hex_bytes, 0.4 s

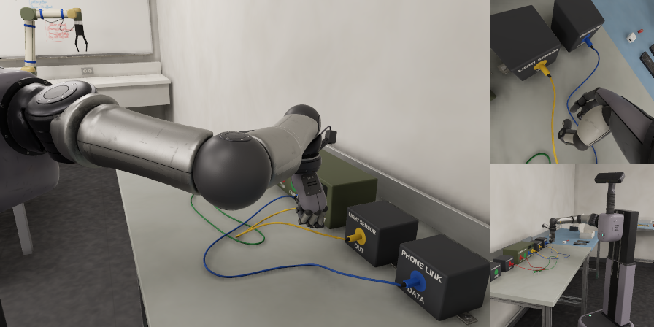R 119 373 724, -17 84 51, 37 54 -76, 8, tips 15 25 91, 15 54 92, 5 37 62, -8 34 55. Base. Camera 1292, 0 33 94, 100 1 0

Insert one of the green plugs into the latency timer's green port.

68B433AC367666D450E63800800800800800800800800800800800800800800800
